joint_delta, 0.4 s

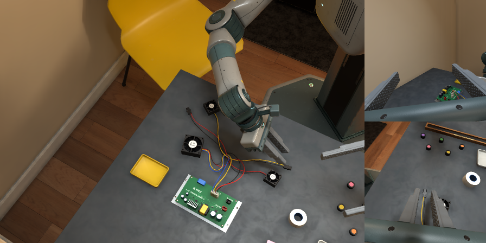R joints 70 -15 -68 68 -85 87 -59, 452 319 69, -46 41 -79, 67 74 0, 26. L joints -33 51 68 139 -103 46 10, 456 516 306, 99 -16 -7, -15 -99 4, 128. Torso joints 623. Camera 883 756 1248, -15 -48 -86, -93 36 -4

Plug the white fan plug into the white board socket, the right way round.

R482490491487486492486500
